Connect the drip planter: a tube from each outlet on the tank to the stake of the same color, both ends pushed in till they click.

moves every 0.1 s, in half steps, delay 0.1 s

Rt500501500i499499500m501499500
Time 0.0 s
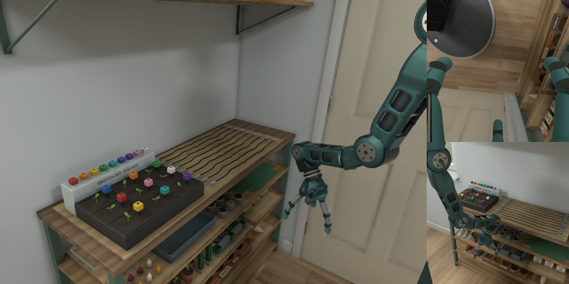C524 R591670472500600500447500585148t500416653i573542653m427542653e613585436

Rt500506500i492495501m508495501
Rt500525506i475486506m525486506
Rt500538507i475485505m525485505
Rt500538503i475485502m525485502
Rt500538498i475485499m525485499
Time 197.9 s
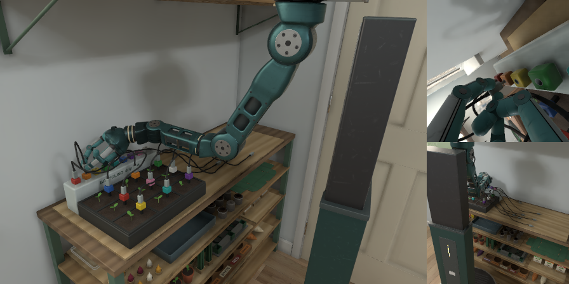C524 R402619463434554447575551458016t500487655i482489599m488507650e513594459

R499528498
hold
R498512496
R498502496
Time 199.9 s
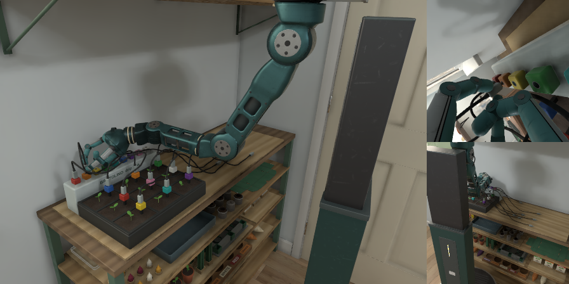C524 R402621463435555447576550458024t500483647i482489599m481511652e513594459

Rt500501495
R496486495496500500500t500502497
R493470492492500497500t500500502
R493472492494500496500t500499505
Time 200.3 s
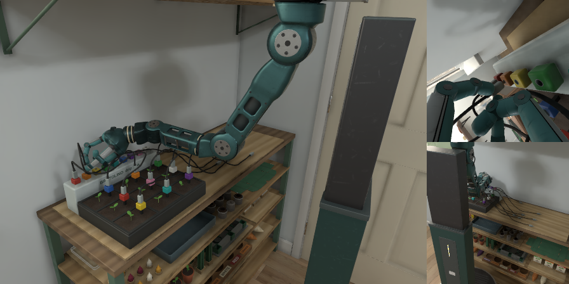C524 R401619462435554446576549457022t500485641i482489599m481511652e513594459

R498488496t500498505
Rt500498503
Rt500499502
Rt500506501m505497500
Rt500522496m519489491
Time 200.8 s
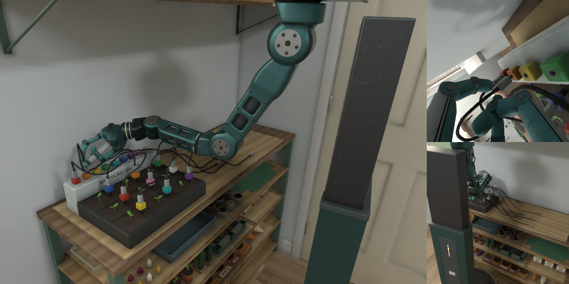C524 R401616462436554445577547456024t500483647i482489599m481511652e512593459

Rm521488487
Rt500519492m520488485
Rt500526482m520488485
Rt500526481
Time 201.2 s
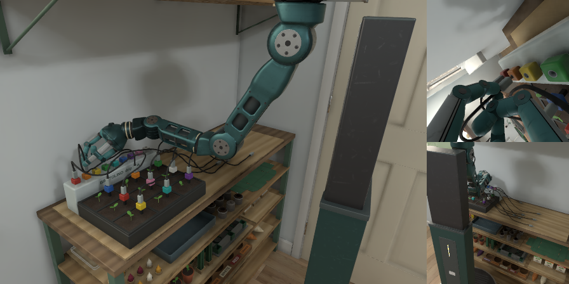C524 R401616462436554446577547456011t500495648i482489599m488507651e512593459

hold
Rt500524482m522488485
R503504497499500498500
hold
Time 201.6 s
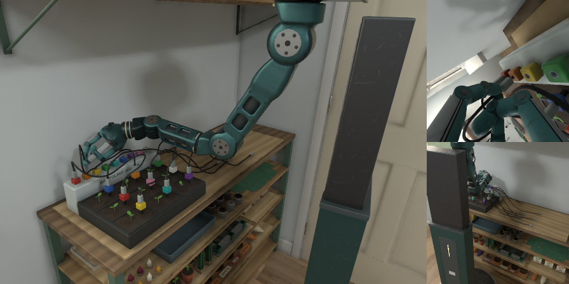C524 R400615462435554446576547456010t500497648i482489599m487507651e512593459

hold
R500510496
R498516496
R500520496
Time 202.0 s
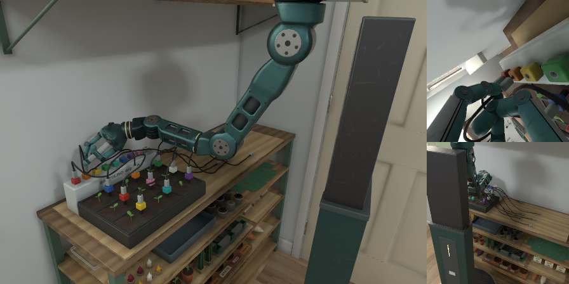C524 R400615462435553446576547456010t500497648i482489599m487507651e512593459

R503526497
R502530495
R500534496
R501538493
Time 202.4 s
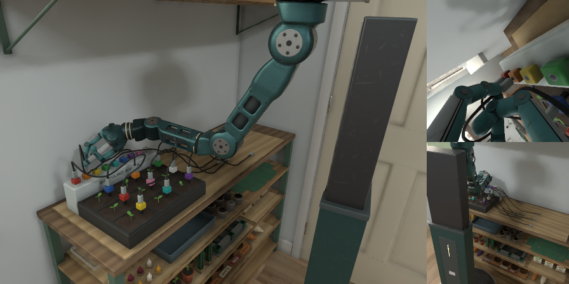C524 R400616463434552446575548455010t500497648i482489599m487508651e511593460

R501542493
R503548492
R503550492
R503544492
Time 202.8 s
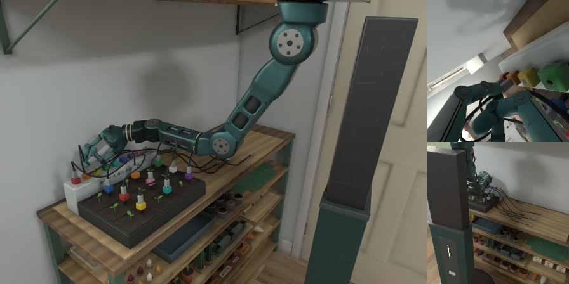C524 R400617463434551446575549455010t500497648i482489599m487508651e511593460

hold
hold
R501536493
R500528494
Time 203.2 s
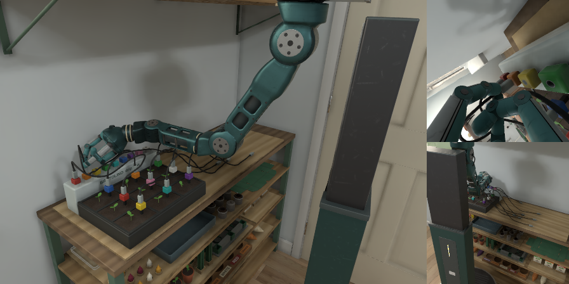C524 R400617463434551445575549455010t500497648i482489599m487508651e511593460

R500518494
R500510494
R500502494
R500496496
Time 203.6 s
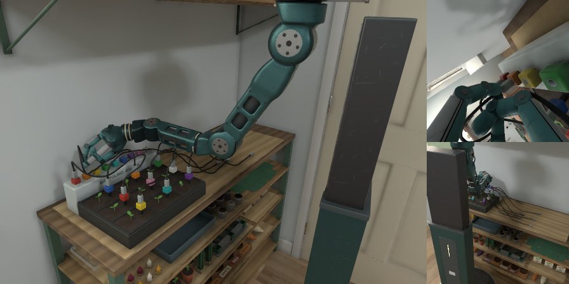C524 R399617463435553446576548455010t500497648i482489599m487508651e511593460

R500494496
hold
hold
Rt500505497i501500511m505497496
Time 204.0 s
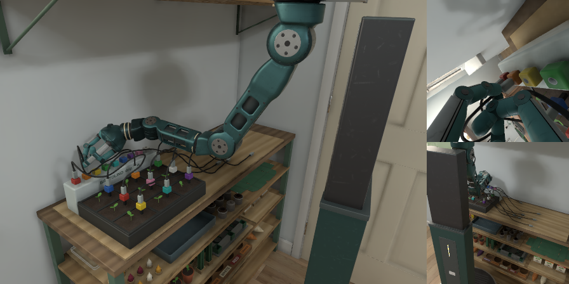C524 R399617463436554446577547456009t500498648i482489599m487508651e511593460

R500496496t500478505i504502515m489506499
Rt500483502i504503515m490506498
Rt500483501i504502513m488507499
Rt500500498i503502511m497502502
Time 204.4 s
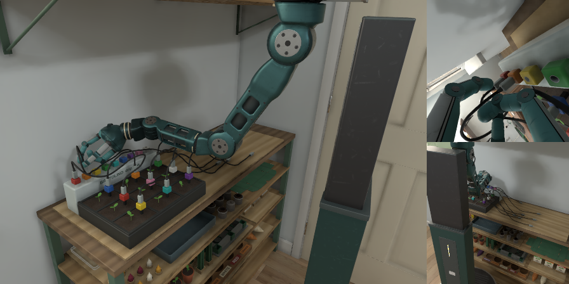C524 R400617462436554445577547456024t500481651i485491614m479512649e511593460

Rt500508498i502501510m503498503
Rt500510498i502501509
Ri503501509m504497501
hold
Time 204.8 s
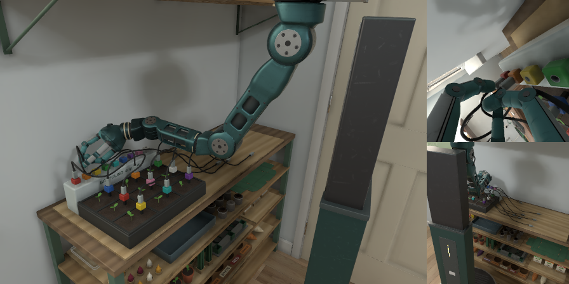C524 R399617462436554445577547456017t500488648i488493627m479512652e511593460

hold
hold
R516486513507502506500
R535472527517504510500t500499501
R553466539527508513500t500498502
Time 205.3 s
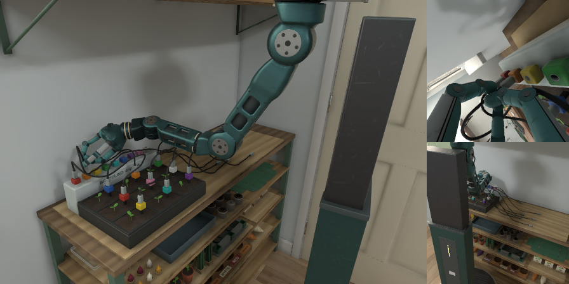C524 R400616462436554446576547456014t500489648i489494632m481511652e512593459

R563462548536508513500t500497503
R561450544545508514500t500497503
R550436538551506514500
R534424525553502513500t500498501
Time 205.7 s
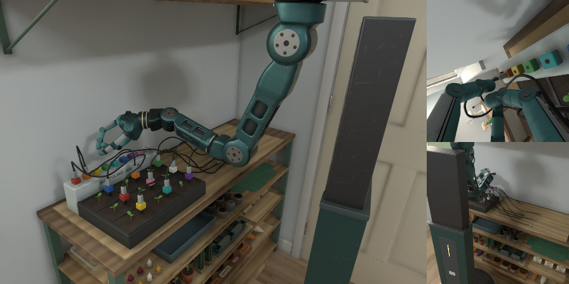C524 R411608472428558462569563465015t500487650i489494632m481511652e524598457

R519420514552500511500
R509430505542500509500t500499501
R504448500529500508500
R502472499515500505500
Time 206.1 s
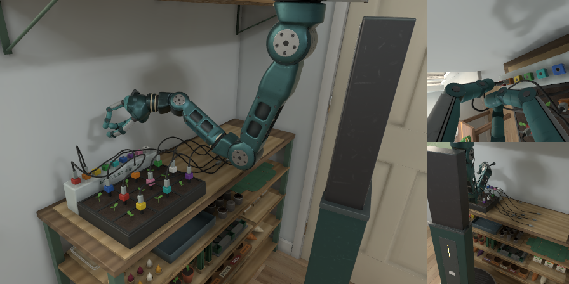C524 R418591477421560489561579493017t500484652i489494632m481511652e526599455

R500490500
hold
hold
R525492514509504501500
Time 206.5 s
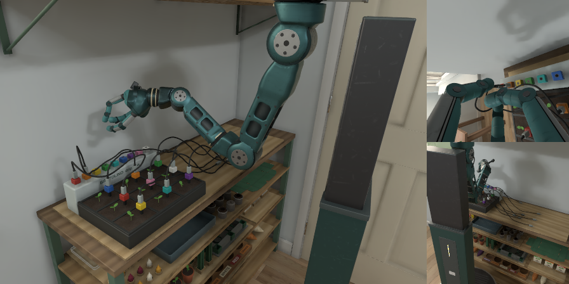C524 R418587477420559493559580499017t500484653i489494632m481511652e526599455

R551484529519510499500
R574480543527514498500
R586480551532516493500
R591486554532520489500
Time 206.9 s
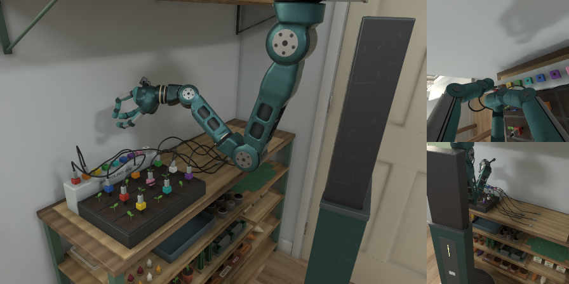C524 R425585482420560502560580503017t500484653i489494632m481511652e531601454

R590494556531522485500
R590502556529522482500
R590510556528522478500
R589518554524524473500
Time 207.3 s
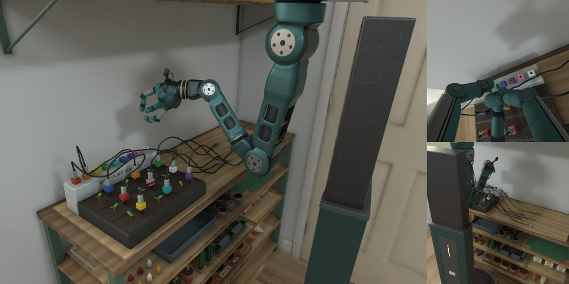C524 R447583496428563531568572513017t500484653i489494632m481511652e539602450

R587524555520524470500
R585530556519522466500
R582538553515522463500
R579544552511522459500
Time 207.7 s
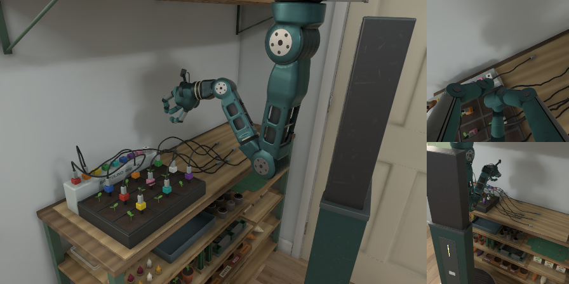C524 R466588509449569552584554511017t500484653i489494632m481511652e544603447

R578548553508520456500
R578550553503518454500
R575554551499518451500
R572556550497516445500
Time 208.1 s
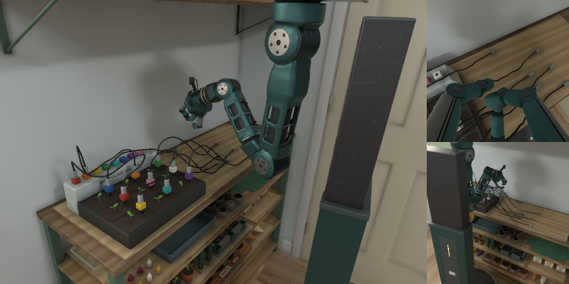C524 R484598520481577561597524500017t500484653i489494632m481511652e544603448

R570558549494514442500
R564558545489512442500
R554562536489508446500
R531580522493504466500
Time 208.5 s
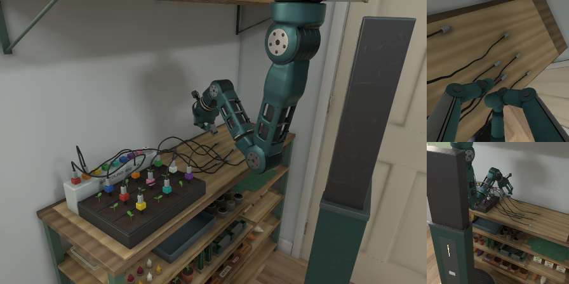C524 R500610531520579558598483490017t500484653i489494632m481511652e539602455

R509600507497502488500
R501608497
R498604496
R498588496
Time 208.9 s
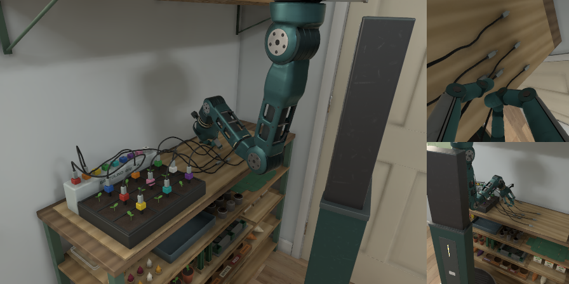C524 R505630534534577555594467488017t500484653i489494632m481511652e541602452

R497566499
R498536501
R500512500
hold
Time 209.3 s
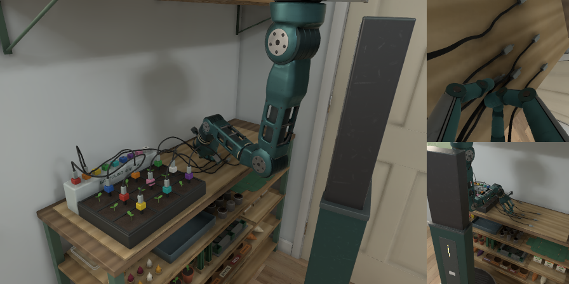C524 R505644534533577555594468488017t500484653i489494632m481511652e544603449

hold
R500470500
R505446496499502498500
R522456480493510488500
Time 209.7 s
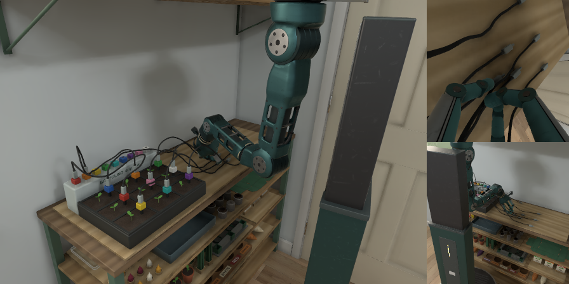C524 R505643533533577555594468489017t500484653i489494632m481511652e544603449

R538484465487518479500
R524516469489514485500
R502540478
R487548488
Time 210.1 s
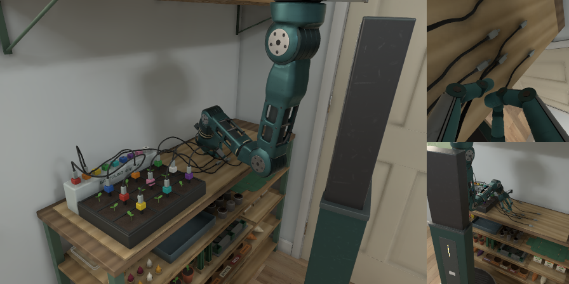C524 R510638528544576547589458483017t500484653i489494632m481511652e543603450

R480540498
R471522509
R469506519
R478500524
